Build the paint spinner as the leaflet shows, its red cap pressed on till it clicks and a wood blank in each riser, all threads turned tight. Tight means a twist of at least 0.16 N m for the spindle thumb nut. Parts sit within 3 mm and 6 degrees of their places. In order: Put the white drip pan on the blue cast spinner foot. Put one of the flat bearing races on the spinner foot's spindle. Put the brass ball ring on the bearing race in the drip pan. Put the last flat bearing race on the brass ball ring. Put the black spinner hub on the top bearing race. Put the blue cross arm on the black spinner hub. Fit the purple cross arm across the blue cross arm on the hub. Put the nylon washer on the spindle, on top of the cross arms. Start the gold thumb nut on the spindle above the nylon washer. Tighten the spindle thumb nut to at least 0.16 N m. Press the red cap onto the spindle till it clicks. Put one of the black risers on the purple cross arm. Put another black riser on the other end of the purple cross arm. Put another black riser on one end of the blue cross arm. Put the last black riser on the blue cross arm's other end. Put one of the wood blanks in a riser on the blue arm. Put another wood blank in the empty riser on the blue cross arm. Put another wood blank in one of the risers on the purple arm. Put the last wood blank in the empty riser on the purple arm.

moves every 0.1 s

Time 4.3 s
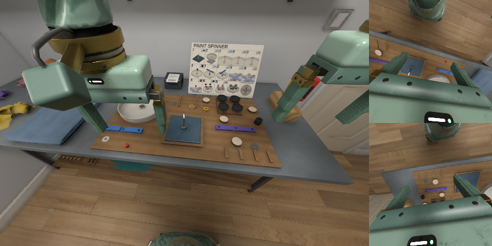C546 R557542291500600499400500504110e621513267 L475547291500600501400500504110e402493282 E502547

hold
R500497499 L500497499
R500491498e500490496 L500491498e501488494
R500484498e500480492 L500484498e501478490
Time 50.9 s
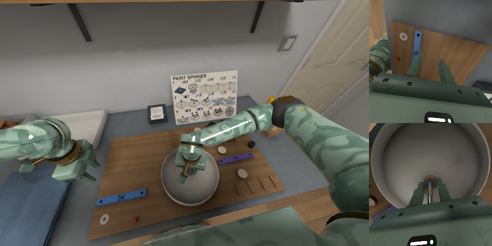C546 R505638303500600499401500516032e573561317 L420611295500600501481499598042e367539247 E488547

hold
hold
R500499499
hold
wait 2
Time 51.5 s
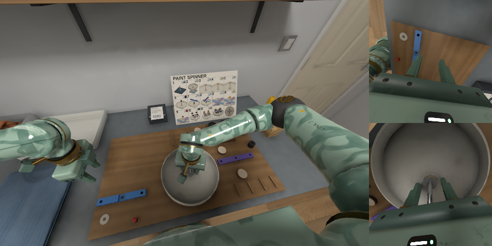C546 R505638303500600499401500516050e573561317 L420611295500600501481499598042e367539247 E488547

R500488500
R500474500
R501463499
R502459499
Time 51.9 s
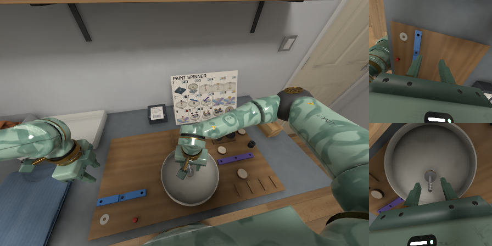C546 R505626303500600500401500516050e574554318 L420611295500600501481499598042e367539247 E488547

R505462502
R511471504500501500500
R524482510500503500500
R537490516499505500497
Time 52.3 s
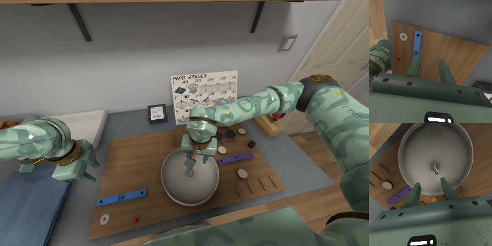C546 R513615307500600500402500519049e582546317 L420611295501600501481499598042e367539247 E488547

R545498519499505500500
R548503520500505499500
R548507520500506499500
R546508520500506499500
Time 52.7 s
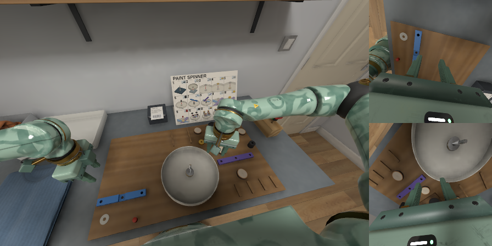C546 R534617316500600499404500527047e602543308 L420611295501600501481499598042e367539247 E488547

R547510521500506499500
R547511521500505499500
R546513520500505500500
R546513520500505500500
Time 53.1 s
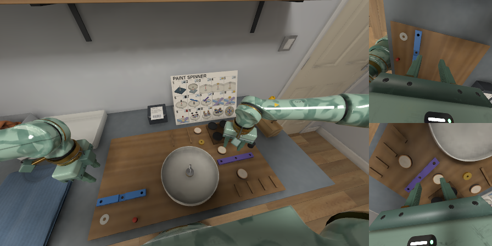C546 R555622325499600498406500535047e616544296 L420611295501600501481499598042e367539247 E488547

R546514520501506499500
R545515520501506499500
R545515519500505500500
R545516519500505500500
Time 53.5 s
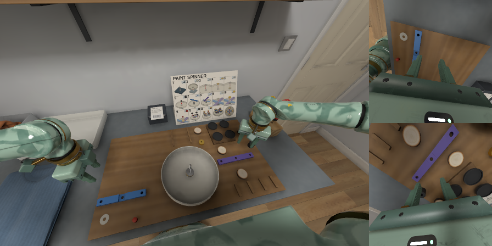C546 R575629334499600498409500542047e622545288 L420611295501600501481499598042e367539247 E488547

R543517519501505499500
R540518518501505499500
R530515514500504500500
R519512509
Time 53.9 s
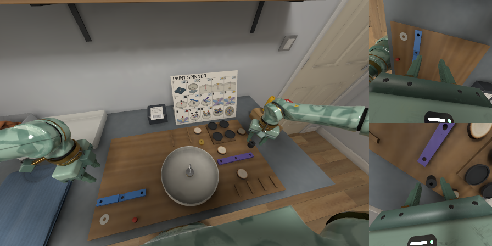C546 R591636341500600498412500548047e623547286 L420611295500600501481499598042e367539247 E488547

R509506504
hold
hold
hold
R500500500
